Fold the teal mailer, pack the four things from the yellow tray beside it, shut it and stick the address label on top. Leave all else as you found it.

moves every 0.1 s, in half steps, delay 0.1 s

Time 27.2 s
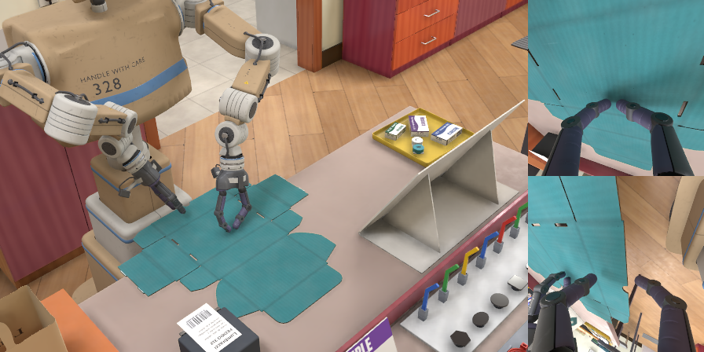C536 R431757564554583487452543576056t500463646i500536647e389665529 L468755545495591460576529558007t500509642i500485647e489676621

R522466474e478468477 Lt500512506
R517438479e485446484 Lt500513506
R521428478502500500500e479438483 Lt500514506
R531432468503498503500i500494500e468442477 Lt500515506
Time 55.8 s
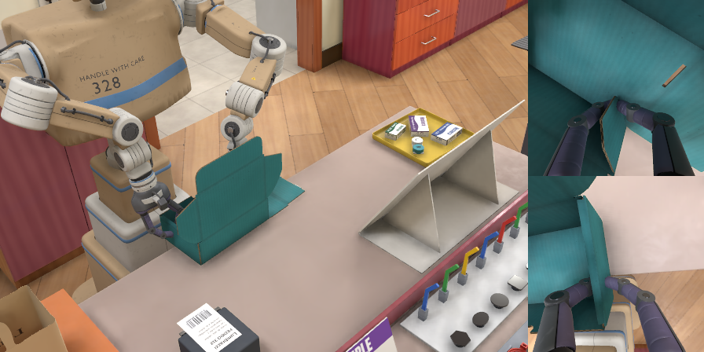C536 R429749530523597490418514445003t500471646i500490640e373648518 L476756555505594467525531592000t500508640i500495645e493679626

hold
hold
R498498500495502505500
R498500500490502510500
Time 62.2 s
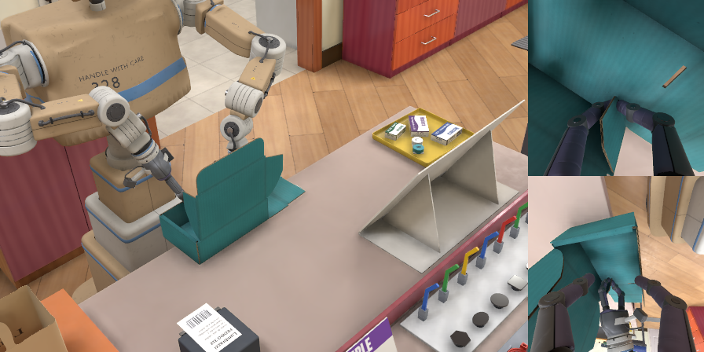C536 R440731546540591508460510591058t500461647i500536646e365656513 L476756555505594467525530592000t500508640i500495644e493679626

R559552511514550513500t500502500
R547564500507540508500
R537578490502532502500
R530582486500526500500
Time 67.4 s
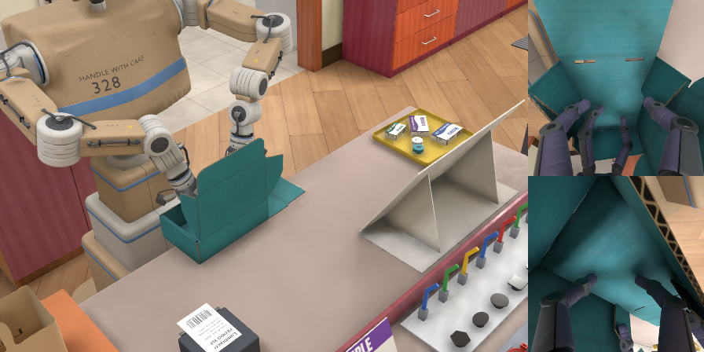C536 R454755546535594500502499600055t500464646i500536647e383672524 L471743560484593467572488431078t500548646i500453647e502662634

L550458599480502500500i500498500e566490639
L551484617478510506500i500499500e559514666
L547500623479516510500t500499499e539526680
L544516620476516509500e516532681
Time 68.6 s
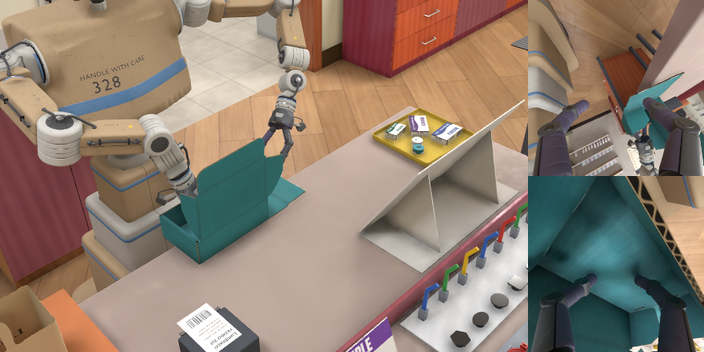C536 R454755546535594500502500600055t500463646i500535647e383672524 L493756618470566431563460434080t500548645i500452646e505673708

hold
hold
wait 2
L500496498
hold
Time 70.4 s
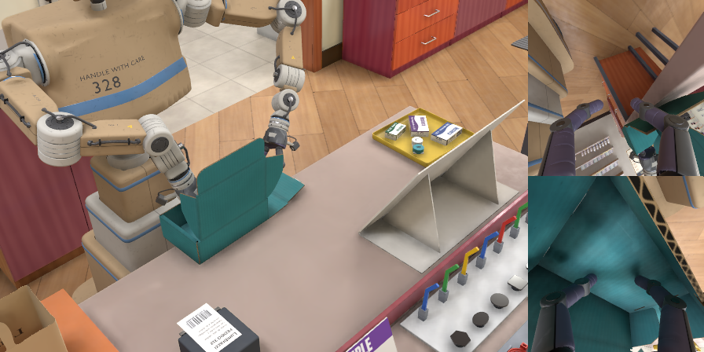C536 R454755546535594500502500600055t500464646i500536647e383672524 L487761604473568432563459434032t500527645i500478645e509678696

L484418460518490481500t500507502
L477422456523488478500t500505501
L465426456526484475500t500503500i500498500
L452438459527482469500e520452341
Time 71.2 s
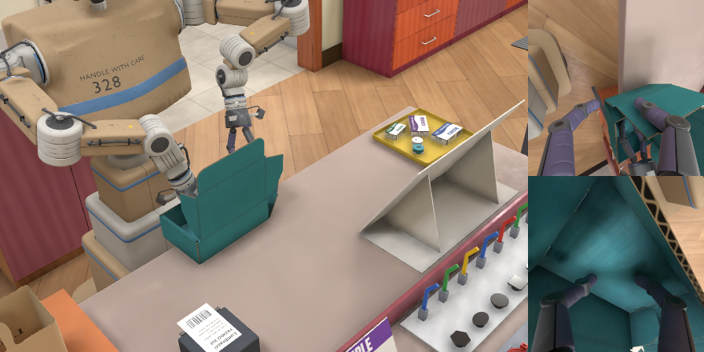C536 R454755546535594500502499600055t500464646i500536646e383672524 L472739588516587454562455436049t500535646i500468647e505657639

Rt500504500 L447488444508482461500e325426313
L448498448505488468500e336464369
L452510457504504480500e400498432
L460518467509520496500t500500501
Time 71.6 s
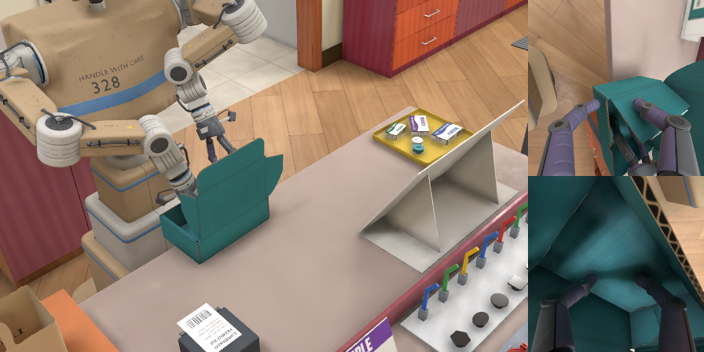C536 R454755545535594500502499600055t500464646i500536647e383672525 L463738578538583459555444438049t500534646i500468647e476648612

Ri500500502 L472520480523534509500
L488518487535536520500t500498500
Rt500503500 L501516488543530530500t500497500
L509518486547522539500
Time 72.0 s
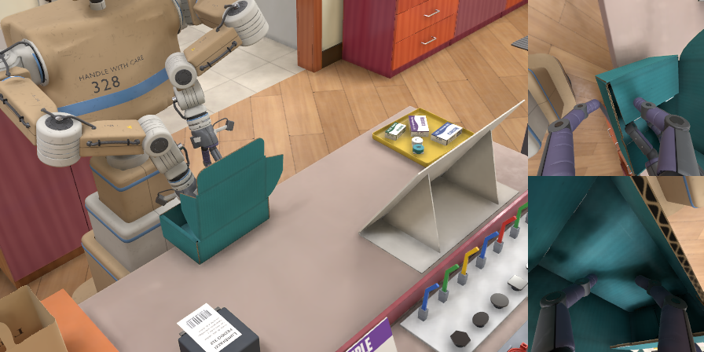C536 R454755545535594500502499600055t500464646i500536647e383672524 L459742574523592468545461420049t500534646i500468647e481650614

Ri500499502 L515522489546514543500
L521522496541516537500t500499500
L524520511532534521500
L522514521518552504500
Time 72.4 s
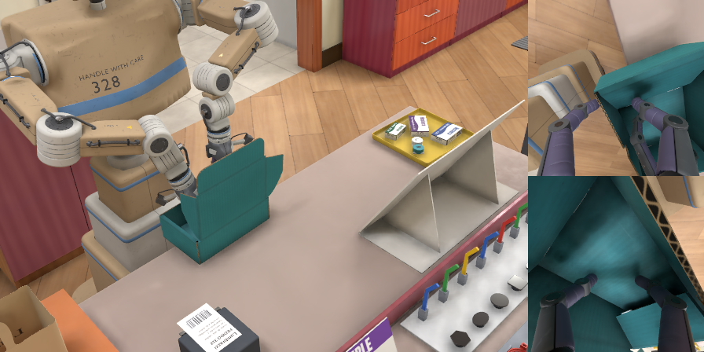C536 R454755545535594500502499600055t500464646i500536647e383672524 L462747574495600499535501406047t500532646i500468647e487654618

L516508522505562495500
L510504519496562491500t500499500
L507502516493562486500
L510500510492560482500t500498499e492476498
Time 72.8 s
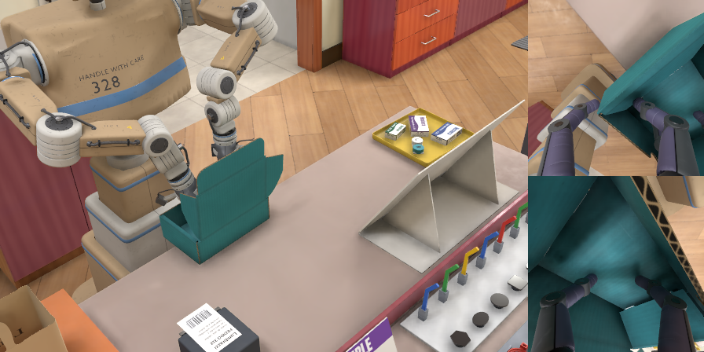C536 R454755546535594500502499600055t500464646i500536646e383672524 L465748577501600500493500400049t500534647i500468647e487651618

L515500499492560478500e485478493
L522498490491558476500e480480490
Ri500498501 L531498480491558474500
L529498478491548476500t500498500
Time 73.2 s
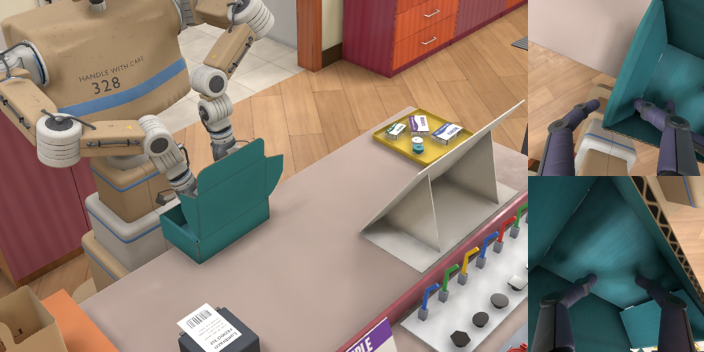C536 R454755546535594500502499600055t500464646i500536647e383672524 L468748575513599492457498410048t500533646i500468647e485648617

L519498488495526487500t500498500
Rt500503501 L507498497
Ri500498502 L502498500500500500500
Lt500497500
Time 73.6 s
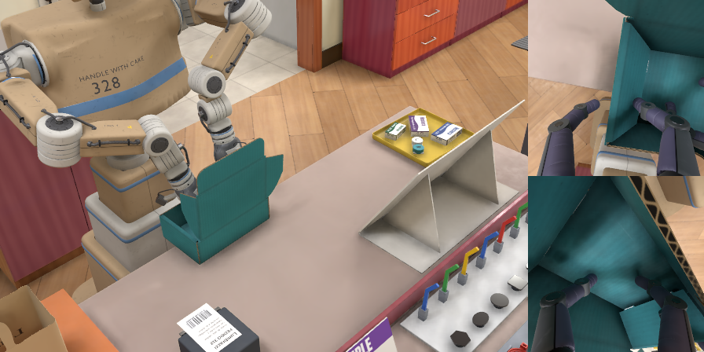C536 R454755546535594499502500600055t500464646i500536646e383672524 L472748573519597486442500419048t500533646i500468647e483646616

L502500502
hold
Lt500499500i500510500
Rt500502500 L502502502t500501500i500512500
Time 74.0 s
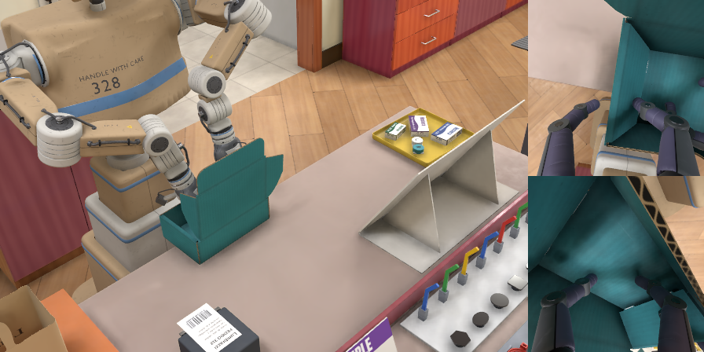C536 R454755546535594499502500600055t500464646i500536646e383672524 L472748573519597486442500418046t500533646i500470647e483646616

Lt500498500i500503500
L502504500t500493499i500503498
hold
L503504503t500491499i500506498
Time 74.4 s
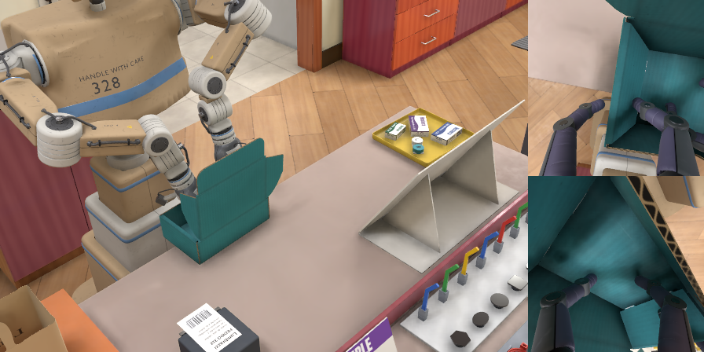C536 R454755546535594500502500600055t500464646i500536646e383672524 L472748572519597486442500418037t500531646i500477646e483646616

L503502503i500504499
Lt500493499
Lt500493499i500503500
hold
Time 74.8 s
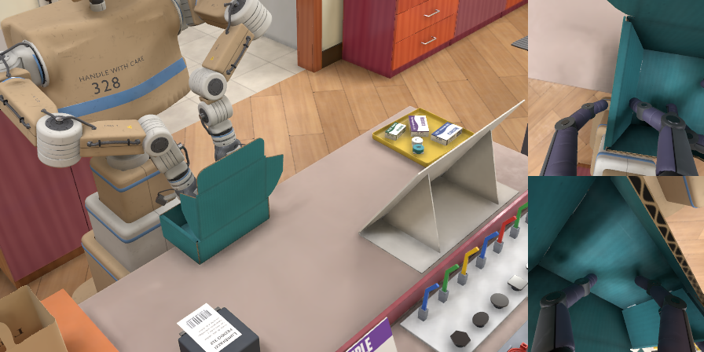C536 R454755546535594500502499600055t500464646i500536646e383672524 L472749572519597486442500418028t500526646i500481644e483647616

Lt500494499i500503500
Lt500493499i500503500
Rt500503500
Lt500493499i500502500
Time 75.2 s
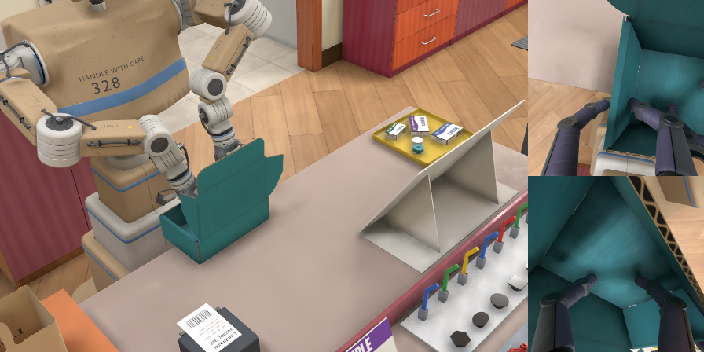C536 R454755546535594500502500600055t500464646i500536646e383672524 L472749572519597486442500418023t500524646i500484645e483647616

Ri500498502 Lt500493499i500503500
Lt500493498
Lt500492498i500505499
Lt500491498i500507498
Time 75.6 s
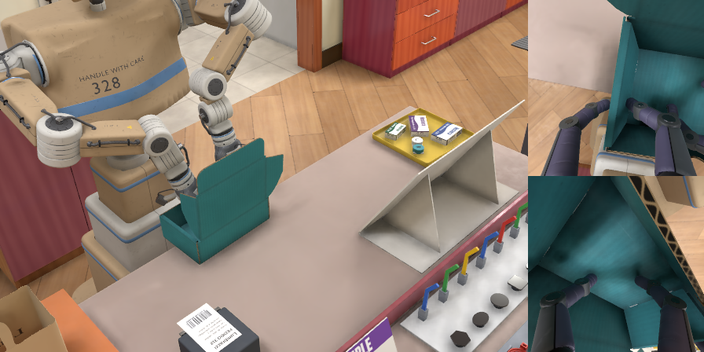C536 R454755546535594500502499600055t500464646i500536647e383672524 L472749572520597486442500418019t500521646i500485645e483647616

L503496505495500503500t500491497i500508497
L505496507492500507500t500490497i500510497
L507496508492500509500t500489496i500511496
L507496508492500509500t500488496i500511496
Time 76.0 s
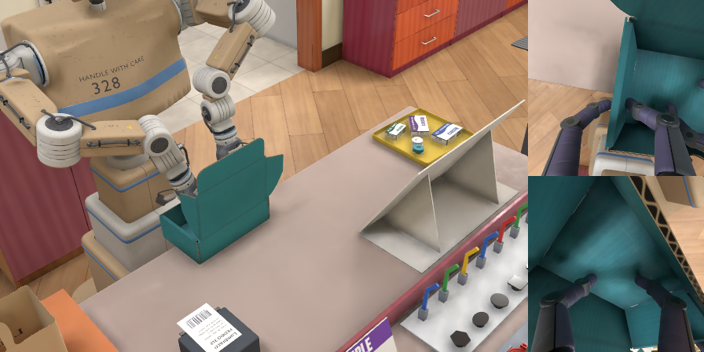C536 R454755546535594500502499600055t500464646i500536647e383672524 L472749573517597483442496418016t500521646i500487645e485647618

L507496508492500509500t500486495i500511495
L507494508490500510500t500485495i500512495
L509494508490500510500t500484494i500512494
L509494508492500509500t500483493i500513494
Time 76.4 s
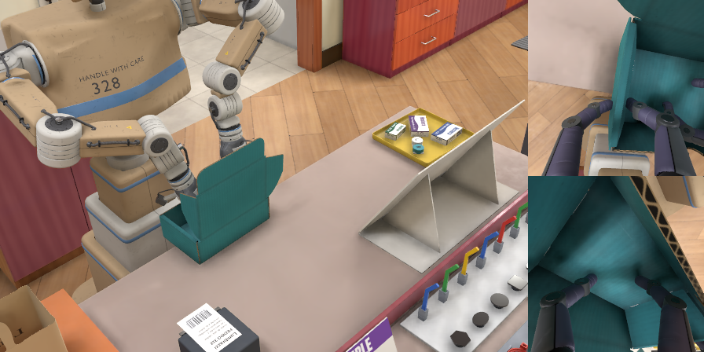C536 R454755546535594500502499600055t500464646i500536647e383672524 L473749573509597476443486419015t500521646i500489644e493647624

Ri500497501 L507494508t500482493i500514494
Rt500502501 Lt500481492i500515493
Lt500480492i500515493
Lt500479491i500516492
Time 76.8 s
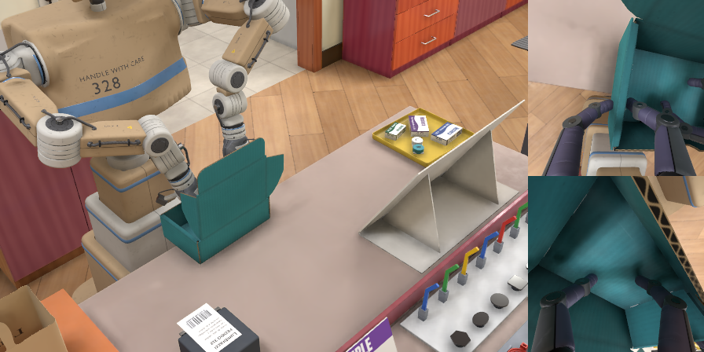C536 R454755546535594500502499600055t500465646i500536647e383672524 L473749573507596475443483420014t500521646i500490644e494648626

L505494505498498500500t500478491i500517491
L505494505498498502500i500518490
Ri500496501 L505494505495498503500t500477490i500519490
L505492505495500505500t500476489i500520489
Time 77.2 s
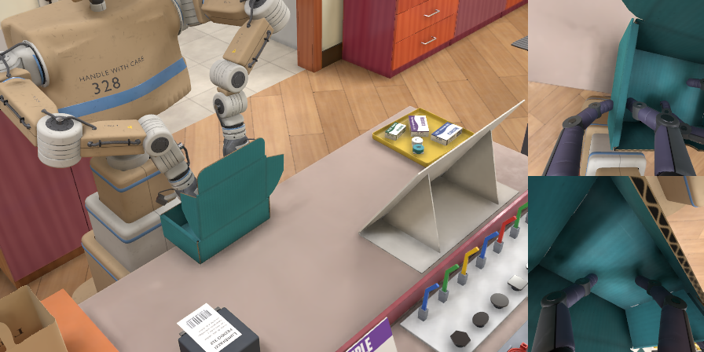C536 R454755546535594500502500600055t500465646i500536647e383672524 L473749573506596474443482420014t500521646i500490644e495648626

Rt500501500 L505492507495500505500t500475489i500521489
Lt500475488i500522487
Lt500474488i500523487
Ri500495501 Lt500474487i500524486
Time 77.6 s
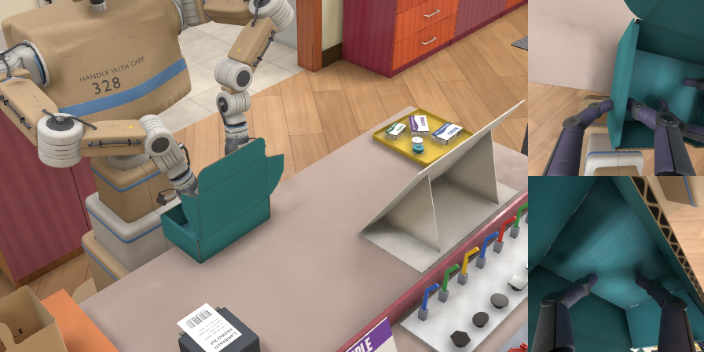C536 R454755546535594500502499600055t500464646i500536646e383672524 L473749574504596471443478420013t500520646i500490644e497648629

Lt500473486i500525485
Rt500500501 Lt500472486i500526484
L503492505498498502500t500472486i500527484
L503490505495498505500t500472486i500528483
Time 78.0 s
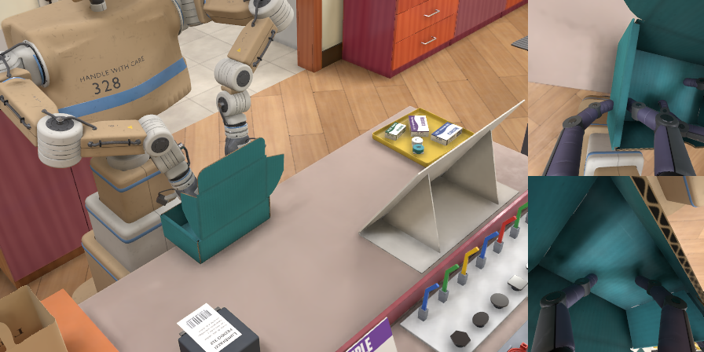C536 R454755546535594500502499600055t500464646i500536647e383672524 L473749574504596471444478420011t500518646i500491644e497648629

L503490505494500507500i500529482
L501490504495500505500t500473485i500531480
Ri500495501 Lt500474486i500531480
Lt500473485i500532479
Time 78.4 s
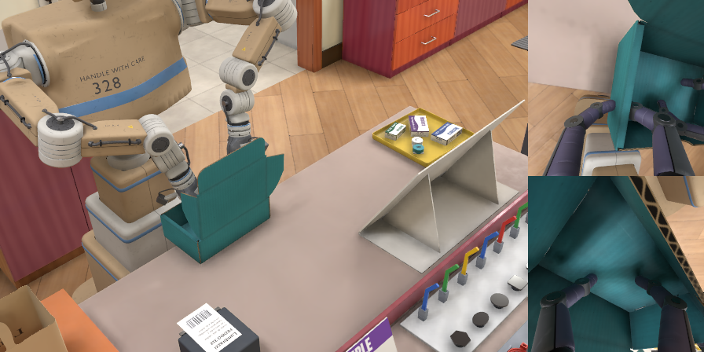C536 R454755546535594500502500600055t500464646i500536646e383672524 L474749574501595468445474421004t500514645i500493643e499649631

L500490502498500502500t500472484i500533477
hold
Ri500494501
Rt500500501 L500492502500498500500
L500496500505498495500
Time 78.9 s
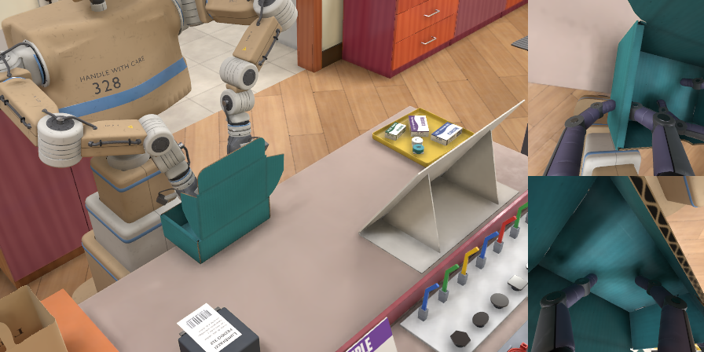C536 R454755546535594500502500600055t500464646i500536646e383672525 L474748574501595468444474421004t500514645i500493644e500649632

L498502500508500490500
L498508500511500486500
L498514500513500486500
L498520500515498487500
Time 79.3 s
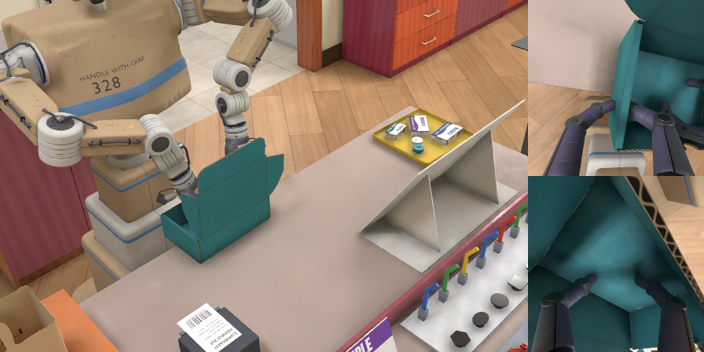C536 R454755546535594499502500600055t500464646i500535646e384672525 L474749574507596473443482420003t500513644i500494643e495648627

L498522502513498486500
L500522502
R494524499499500504500i500495501 L499522504505500497500
hold
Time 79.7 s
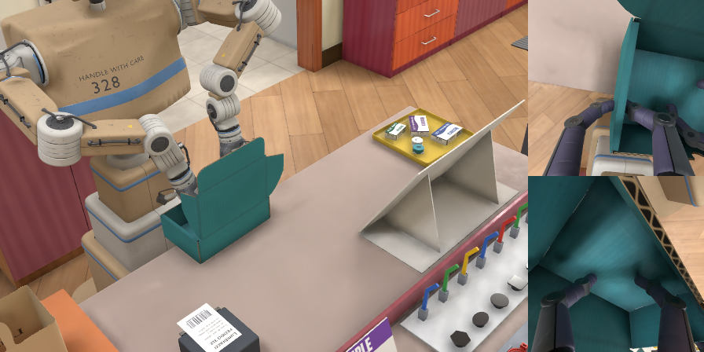C536 R454755546536593499502500600055t500464646i500535647e384672525 L474749573515597480442492419002t500512643i500493642e489648621

L501520504
Rt500501500 L501518504t500481491i500525486
L498508502502500500500t500494498i500508497
L497496497500500500500t500501500i500499500
Rt500501500 L495490497t500503500i500497501
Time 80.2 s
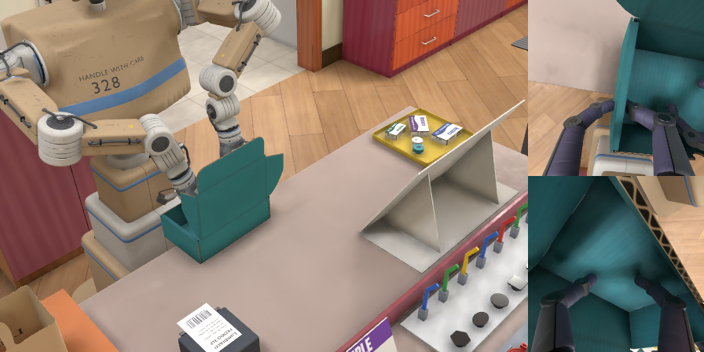C536 R454755546535594500502500600055t500463646i500535646e384672525 L474749574515597481442493419004t500513644i500492643e489648621

L495476495t500505500i500494501
Ri500496501 L493440494t500521501i500478502
L498412498500496502500t500519502i500473502e498436520
L522422513497474516500i500479502
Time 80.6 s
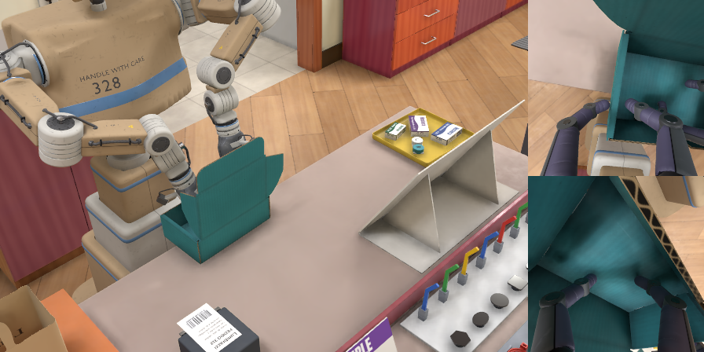C536 R454755546535594500502499600055t500463646i500535646e384672525 L473739572515597480443492418041t500531645i500473645e488640622

L550446525494452529500i500492501
L580464536492442537500
Rt500501501 L596470537492440539500
L587480525492440539500t500501500
